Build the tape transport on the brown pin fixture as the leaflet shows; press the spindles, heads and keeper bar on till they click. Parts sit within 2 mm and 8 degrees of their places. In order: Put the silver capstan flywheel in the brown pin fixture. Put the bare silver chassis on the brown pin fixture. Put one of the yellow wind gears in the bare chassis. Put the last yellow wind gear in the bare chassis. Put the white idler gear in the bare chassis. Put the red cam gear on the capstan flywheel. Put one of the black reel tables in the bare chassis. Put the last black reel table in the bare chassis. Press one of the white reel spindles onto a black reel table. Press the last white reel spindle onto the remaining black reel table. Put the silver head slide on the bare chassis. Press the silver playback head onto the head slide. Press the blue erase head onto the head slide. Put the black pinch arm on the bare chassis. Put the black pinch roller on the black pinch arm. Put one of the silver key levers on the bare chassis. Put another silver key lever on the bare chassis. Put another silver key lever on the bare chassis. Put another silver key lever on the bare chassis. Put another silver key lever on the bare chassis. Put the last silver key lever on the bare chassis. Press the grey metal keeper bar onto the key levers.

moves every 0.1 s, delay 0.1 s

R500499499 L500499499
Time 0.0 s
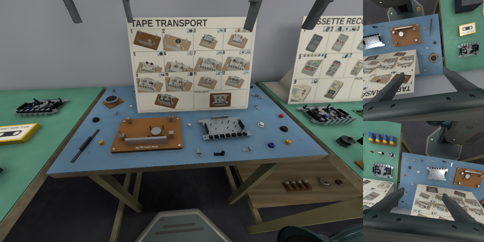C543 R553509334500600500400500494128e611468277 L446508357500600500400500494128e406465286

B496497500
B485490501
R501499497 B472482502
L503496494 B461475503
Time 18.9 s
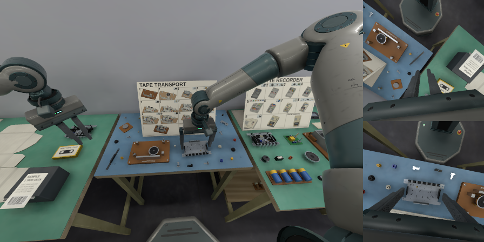C543 R517629337500600500400500491128e588515332 L402598324500600500432500427023e341523266

R501499499
hold
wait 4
R501505500
R501510501
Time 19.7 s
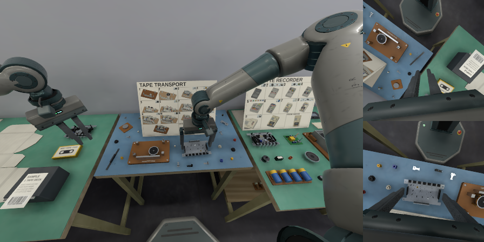C543 R517629337500600500400500491128e588516332 L402598324500600500432500427023e341524266

R501514501
R501512500
R501508500
hold
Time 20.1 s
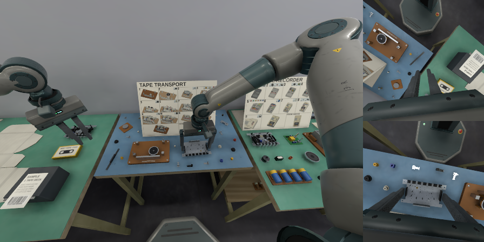C543 R517634337500600500400500491128e588519334 L402598324500600500432500427023e341524266

hold
hold
R501499499500500500460
R501499499500500500460
R501499499500500500460
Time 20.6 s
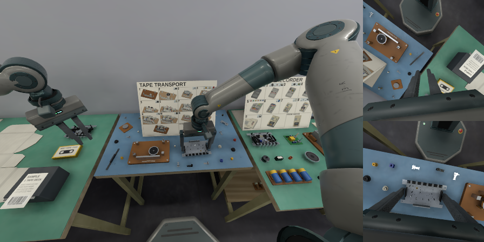C543 R517634337500600500400500491119e588519334 L402598324500600500432500427023e341524266

R501500499500500500490
R501499499500500500490
R501499499500500500490
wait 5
R500488499
R500477499
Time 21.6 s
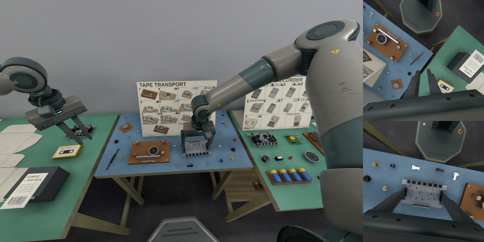C543 R517634337500600500400500491119e588519334 L402598324500600500432500427023e341524266

R500465499e506478490
R498461499e504475489
R486461498
R471466498
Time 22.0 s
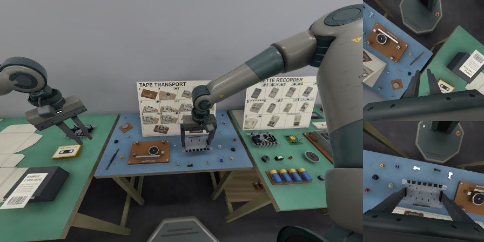C543 R517622337500600500400500491119e589512331 L402598324500600500432500427023e340523266

R452477497500501500500
R439489497e442495511
R431497496e433500511
R429499496501501501500
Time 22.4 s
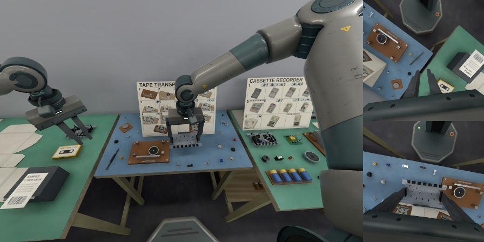C543 R500615337501600500400501492119e577507332 L402598324500600500432500427023e340524266

R429499495501502501500
R430499495
R433499495500502501500e437511500
R438500496e443511498
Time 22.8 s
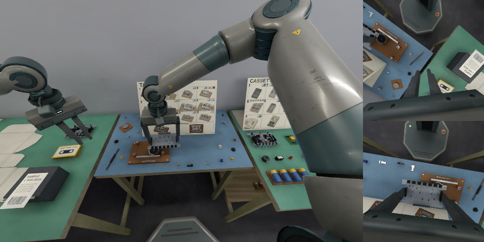C543 R475615336501600500400501494119e554509335 L402598324500600500432500427023e341523266

R452502497
R468507497
R484512498
R494514499
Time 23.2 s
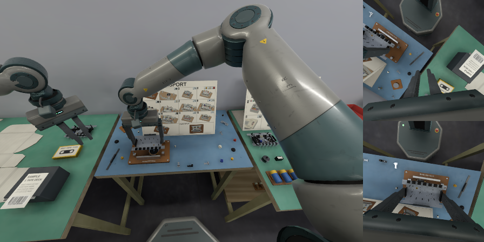C543 R458618335500600500400500495119e536514334 L402598324500600500432500427023e341523266

R499510500
hold
hold
hold
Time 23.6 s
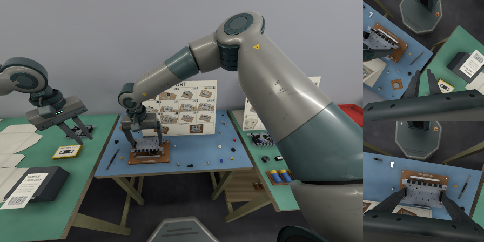C543 R458621335500600500400500495119e535516335 L402598324500600500432500427023e341523266

hold
R502499499500501500500
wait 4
R501500499
R502501499
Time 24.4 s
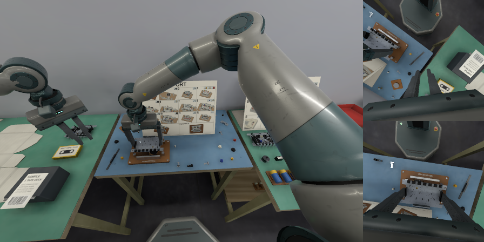C543 R458621335500600500400500496119e535516335 L402598324500600500432500427023e341523266

R502503499
R502504499
R501505499
R501506499
